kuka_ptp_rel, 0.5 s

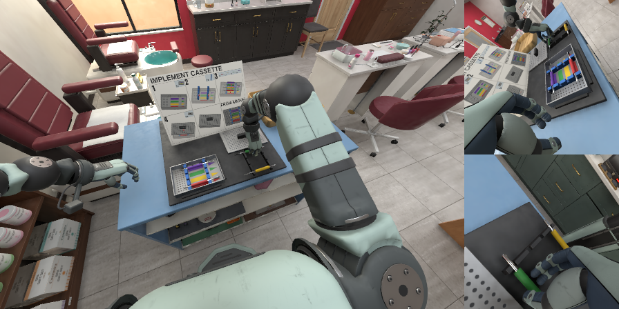R joints 118 -6 -14 74 -28 -65 -165, 524 -226 39, 26 2 -96, -96 -7 -27, 18, tips 12 24 105, 20 54 106, 6 54 106, -8 34 55. L joints 163 42 -1 124 4 -21 -77, 425 241 143, 0 0 -100, -58 82 0, 22, tips 12 -22 105, 20 -57 105, 6 -57 106, -8 -34 55. Torso joints 751. Base. Camera 126 -18 595, 57 -16 -81, -26 -96 0

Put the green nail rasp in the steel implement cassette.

R: PTP_REL {A1 -1.63, A2 -0.36, A3 -1.24, A4 -1.50, A5 -3.37, A6 0.63, A7 2.62}
R: GRIP(17.7)
L: PTP_REL {A1 -0.13, A2 0.02, A3 0.00, A4 -0.02, A5 -0.03, A6 0.08, A7 -0.06}
L: GRIP(22.6)
